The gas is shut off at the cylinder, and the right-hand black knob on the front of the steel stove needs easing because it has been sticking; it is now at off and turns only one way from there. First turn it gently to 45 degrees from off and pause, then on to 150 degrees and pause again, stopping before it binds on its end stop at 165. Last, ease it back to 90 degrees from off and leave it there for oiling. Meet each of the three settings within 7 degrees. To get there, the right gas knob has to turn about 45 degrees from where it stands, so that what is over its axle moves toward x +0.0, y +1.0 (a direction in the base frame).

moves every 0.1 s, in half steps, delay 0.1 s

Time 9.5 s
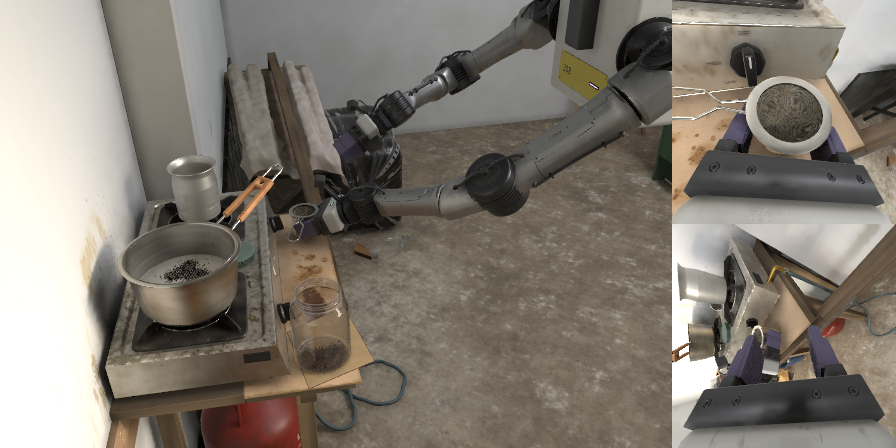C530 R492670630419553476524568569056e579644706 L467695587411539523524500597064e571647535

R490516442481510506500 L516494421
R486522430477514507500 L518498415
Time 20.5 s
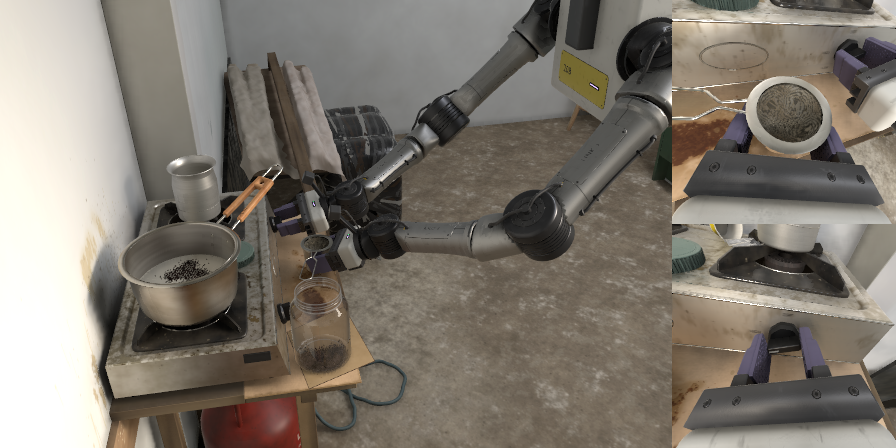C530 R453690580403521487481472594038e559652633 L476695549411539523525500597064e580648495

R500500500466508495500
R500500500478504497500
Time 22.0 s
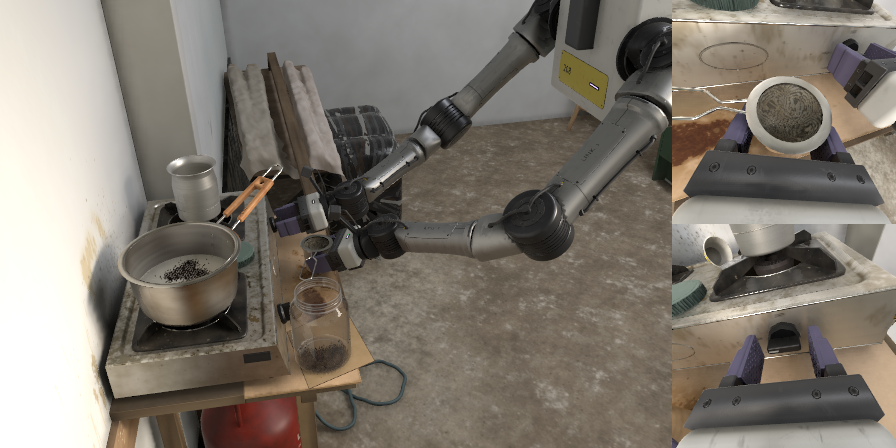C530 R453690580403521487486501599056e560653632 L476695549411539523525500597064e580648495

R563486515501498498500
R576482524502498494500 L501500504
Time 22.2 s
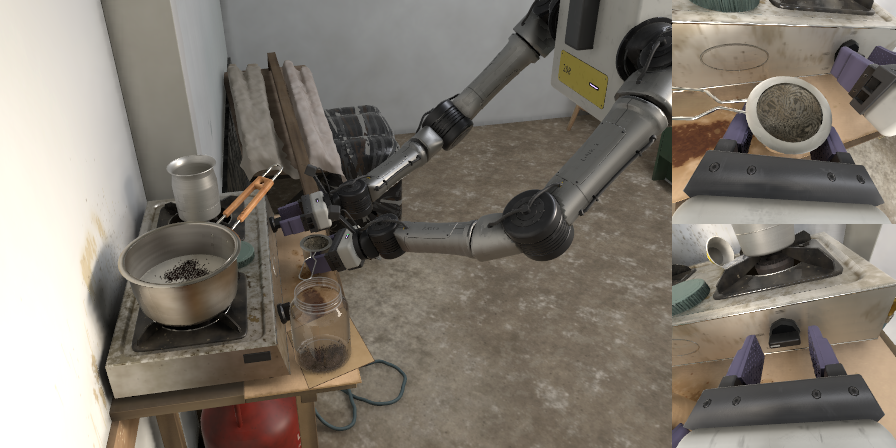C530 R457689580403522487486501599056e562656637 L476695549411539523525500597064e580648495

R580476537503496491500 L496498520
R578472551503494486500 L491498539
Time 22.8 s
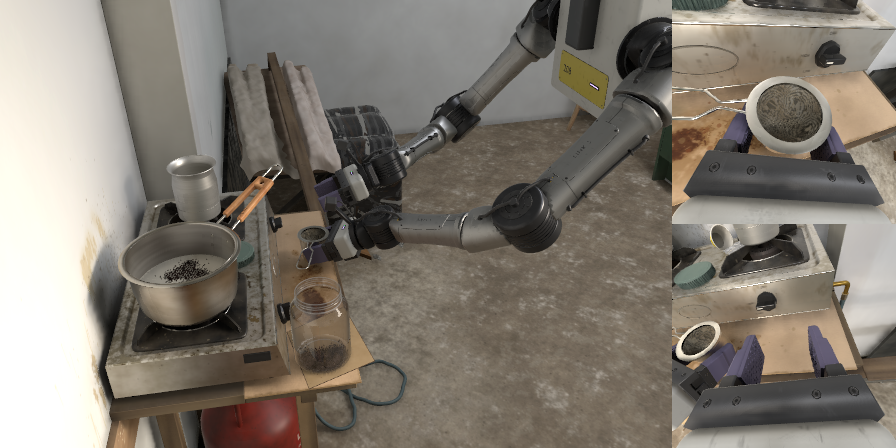C530 R480681595408534482481499598056e572663668 L473695561411539523525500597064e576648505

R533470591504492482500 L480498590
R528470592503492484500 L481502589
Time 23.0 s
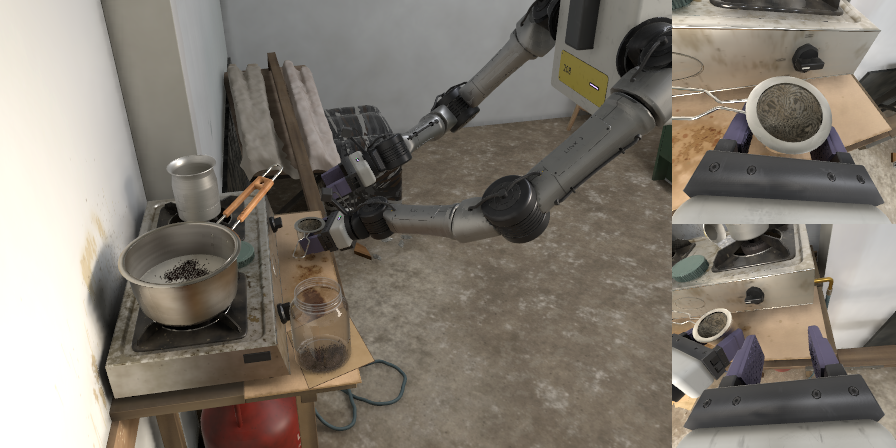C530 R484678605410540480478499598056e574660680 L471694571411539523525500597064e574648514

R526470593503492484500 L484506579
R524472592503494484500 L487510563
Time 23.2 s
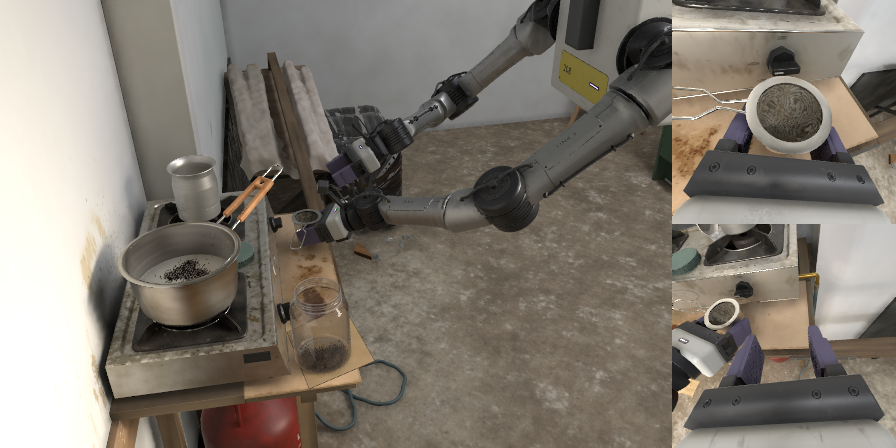C530 R487675614414545478475499597056e575654690 L469694580411539523525500597064e571648524

R519476576503496486500 L490516541
R511482554501496490500 L495520521
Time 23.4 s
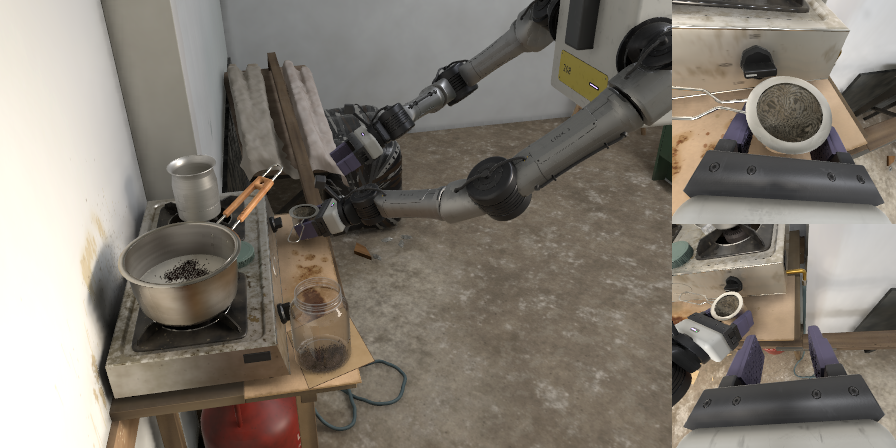C530 R490672624417551477473499596056e577648700 L467695587411539523525500597064e571647532

R506490527 L500518506
L502512501
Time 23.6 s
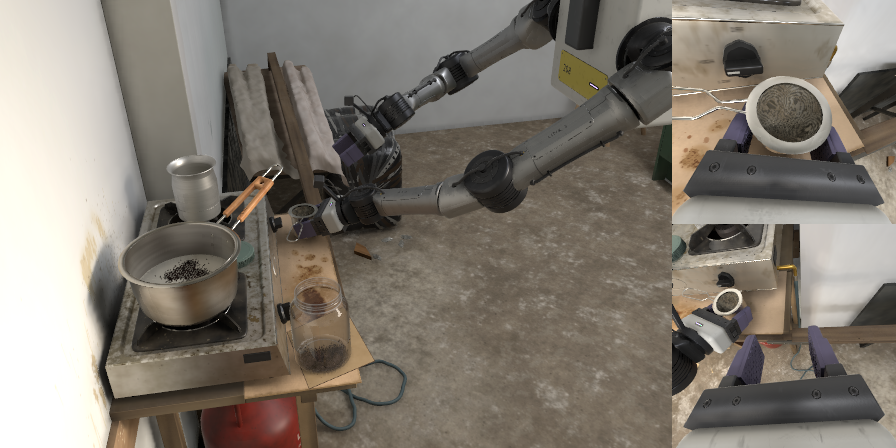C530 R492670630419554476471500596056e578643706 L466697590411539523525500597064e571647538

hold
L500502500
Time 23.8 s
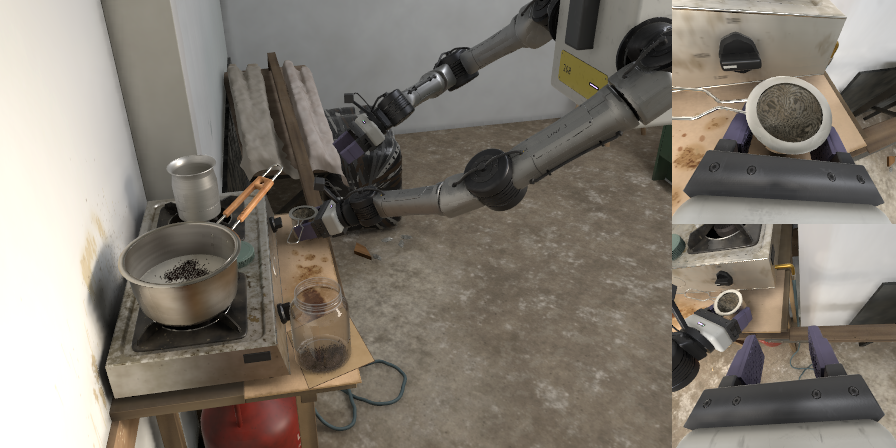C530 R492670631420554475471500596056e578642708 L467699590411539523525500597064e571647540

hold
hold
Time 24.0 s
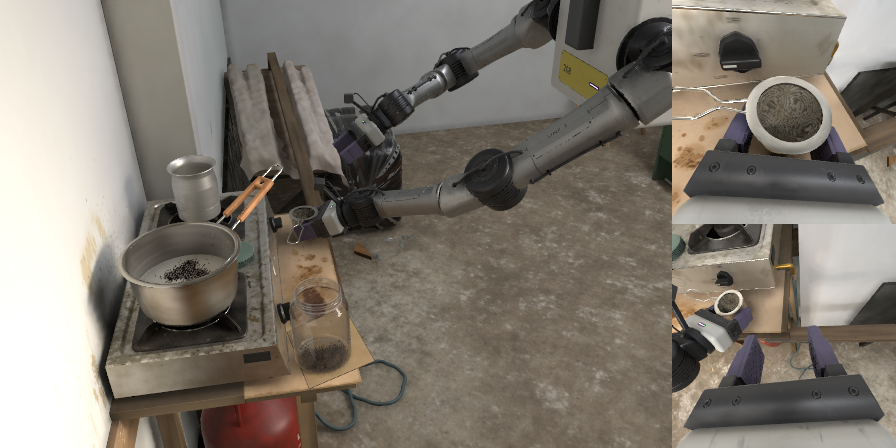C530 R492670631420554475471500596056e578642708 L467699590411539523525500597064e571647540

L500502500500500500530
hold
hold
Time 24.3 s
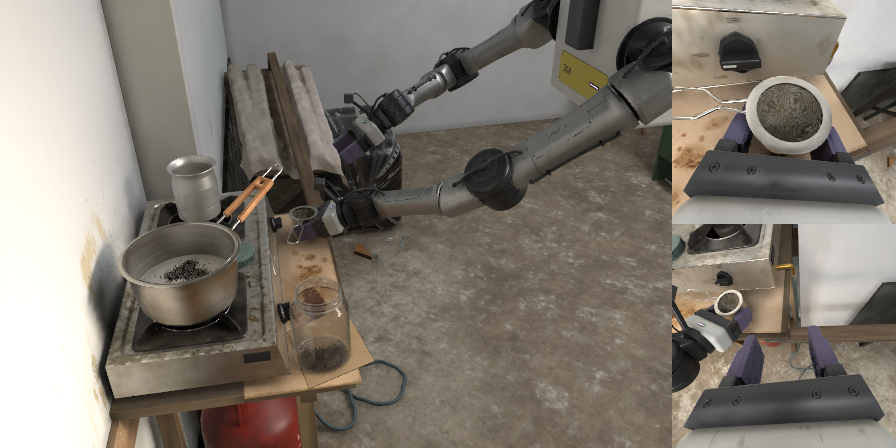C530 R492670631420554476471500596056e578642708 L467699590411539523525500597064e571647540

hold
hold
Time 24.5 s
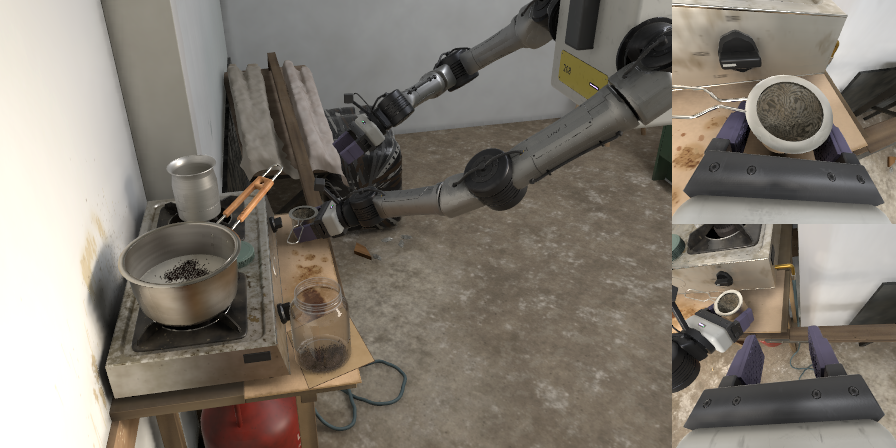C530 R492670631420554476471500596056e578642708 L467699590411539523525500597077e571647540

hold
hold
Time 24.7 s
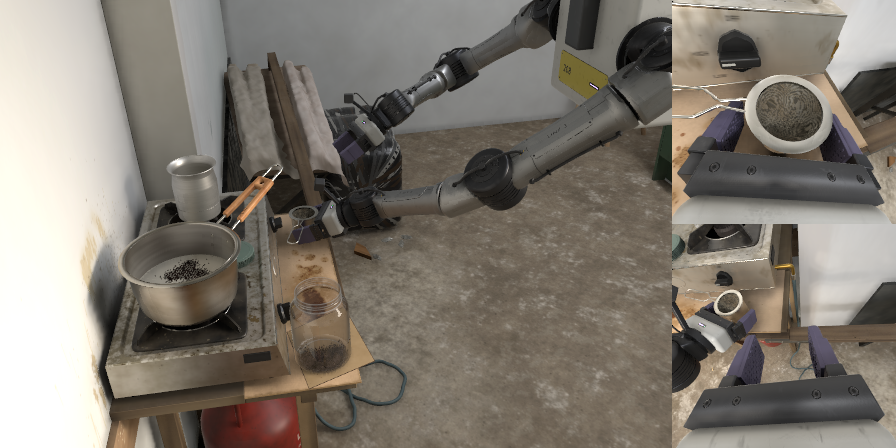C530 R492670631420554476471500596056e578642708 L467699590411539523525500597094e571647540

hold
L503498499
L515492494
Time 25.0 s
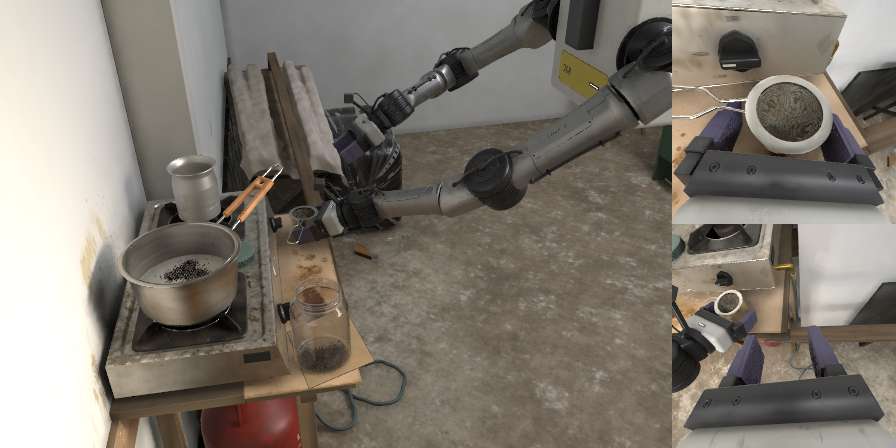C530 R492670631420554476471500596056e578642708 L467699590411539523525500597094e571647540

L531486489
R500500500 L549476485e520524416
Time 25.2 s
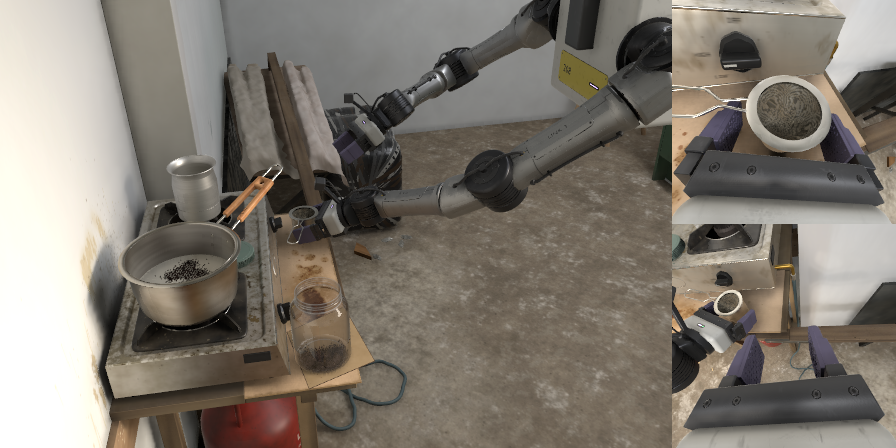C530 R492670631420554476471500596056e578642708 L468698590411539523525500597094e571648538

L563464481499502497500
L570450481497502491500
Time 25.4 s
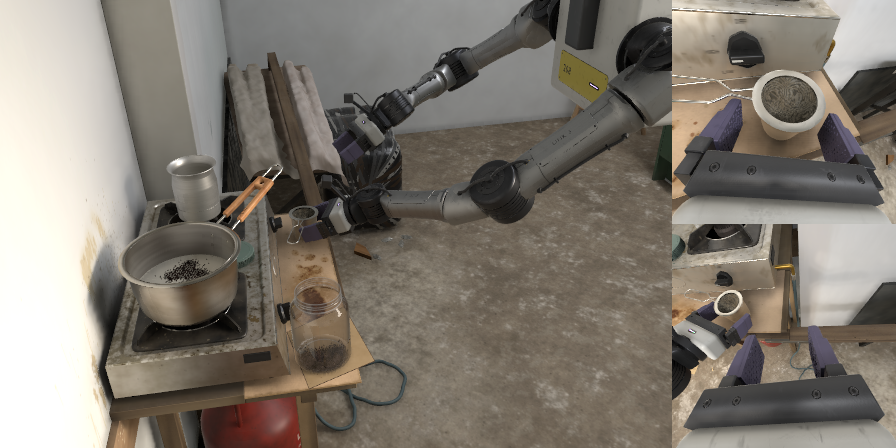C530 R492670631420554475471500596056e578642708 L473696588411539523525500597094e573650529

L567440482496500486500
L560432484495500484500
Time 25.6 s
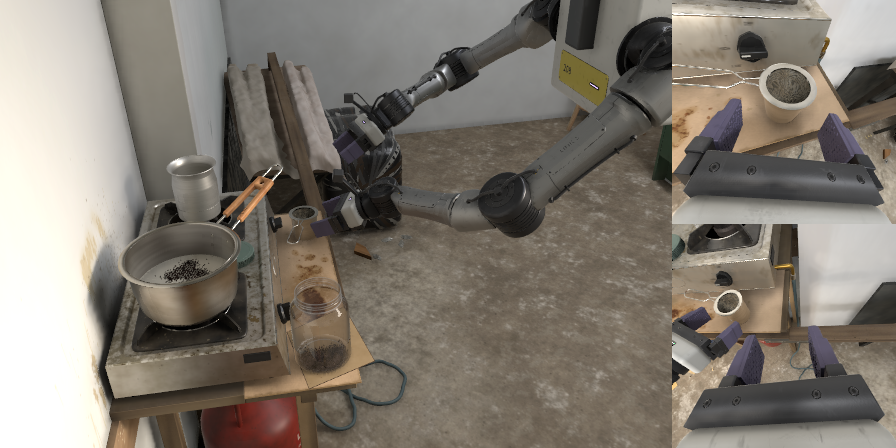C530 R492670631420554476471500596056e578642708 L480691586412542523525500597094e575651518

L555432487496500482500
L544440489497500484500
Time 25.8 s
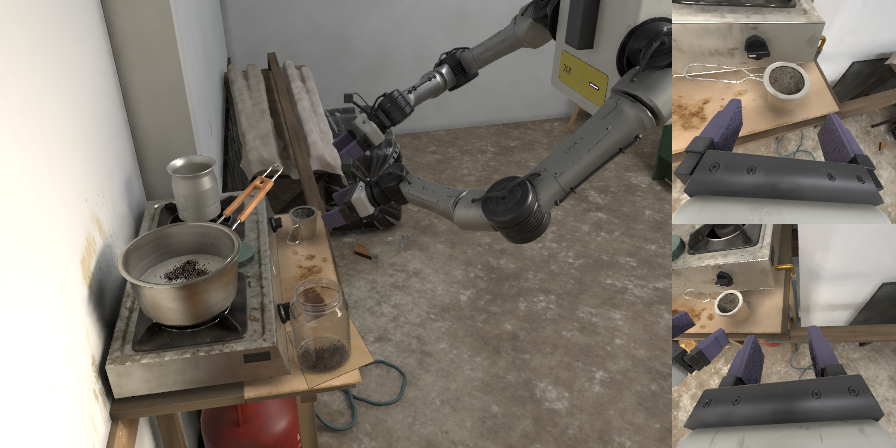C530 R492670631420554475471500596056e578642708 L487684585415547522525500597094e575648510

L530456493497500489500
R500500500 L514476496
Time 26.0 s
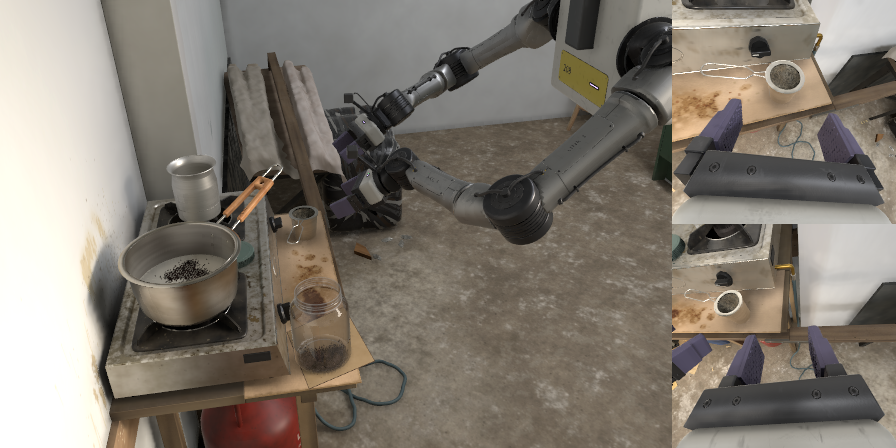C530 R492670631420554475471500596056e578642708 L492677583417552521525500597094e574645505

hold
hold
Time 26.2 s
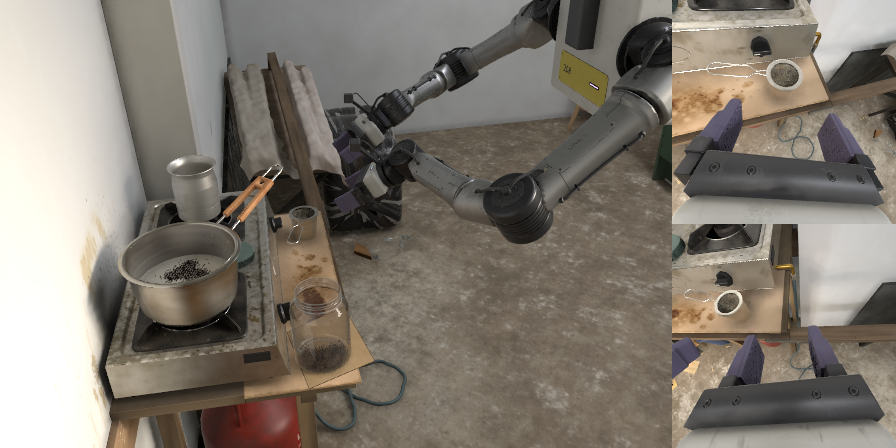C530 R492670631420554475471500596056e578642708 L494675583419554521525500597094e573643503

hold
hold
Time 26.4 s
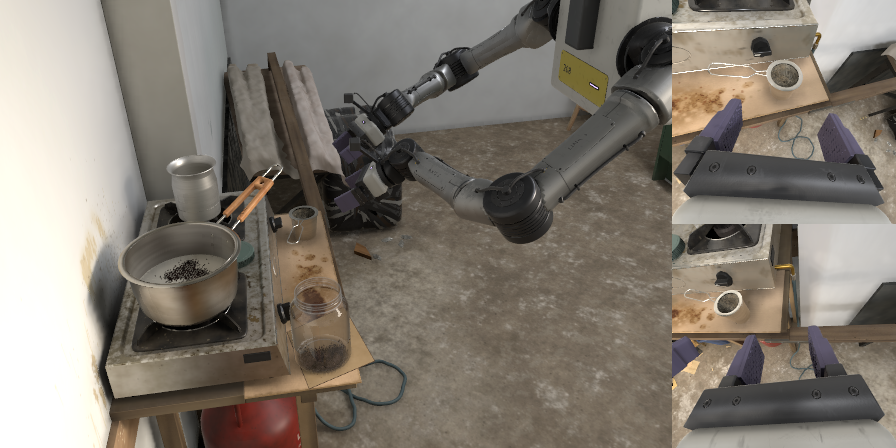C530 R492670631420554476471500596056e578642708 L494675583419555521525500597094e573643503

hold
hold
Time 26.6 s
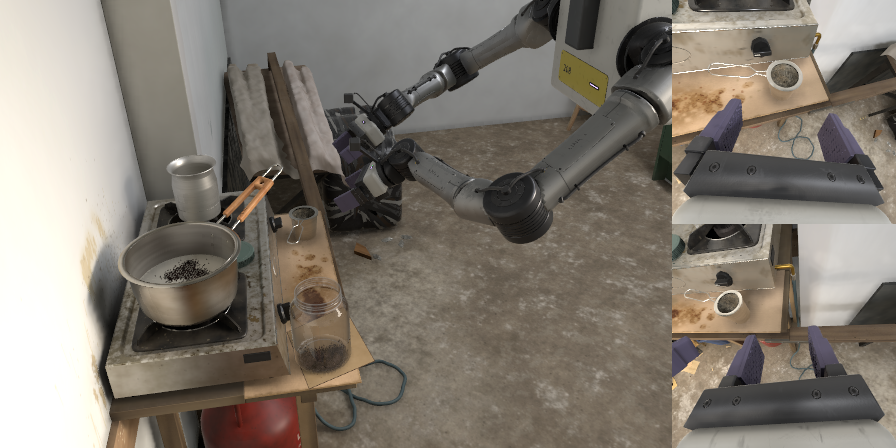C530 R492670631420554476471500596056e578642708 L494674583419554521525500597094e573643503

hold
hold
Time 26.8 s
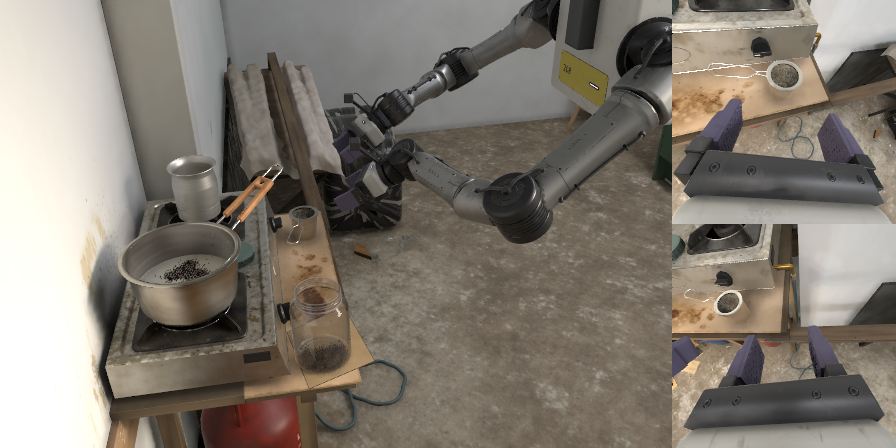C530 R492670631420554476471500596056e578642708 L494674583419554521525500597094e573643503

hold
hold
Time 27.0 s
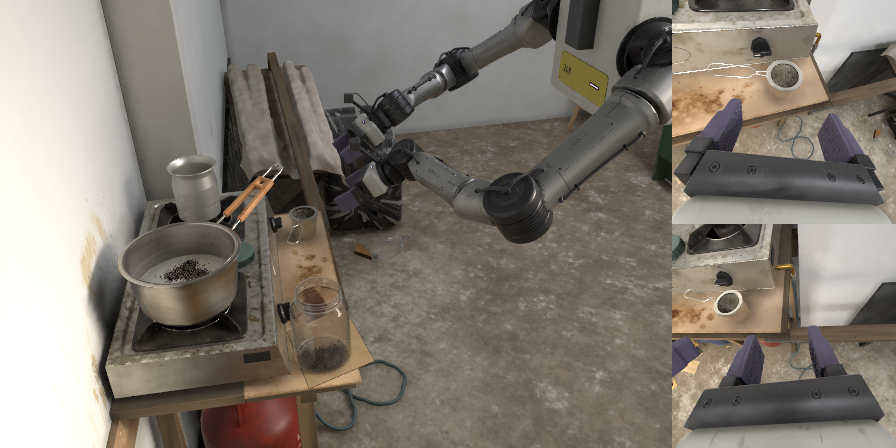C530 R492670631420554476471500596056e578642708 L494674583419554521525500597094e573643503

done
